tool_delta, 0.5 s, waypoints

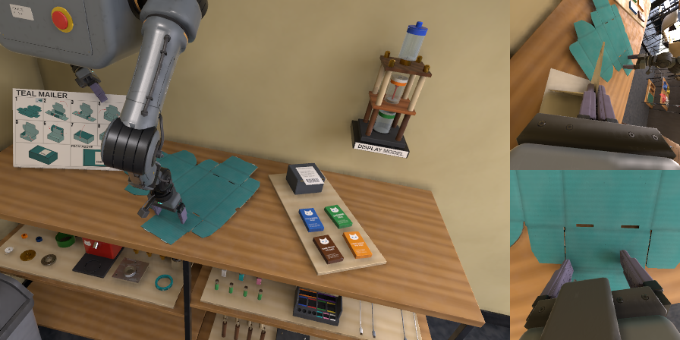R -209 817 863, 11 96 28, 94 0 -34, 90. L -543 586 1249, 62 69 -36, 8 -51 -86, 7. Base. Camera 836, 6 57 82, 99 -10 0

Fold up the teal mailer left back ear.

R500500500 L500500500500500500493 B500500500
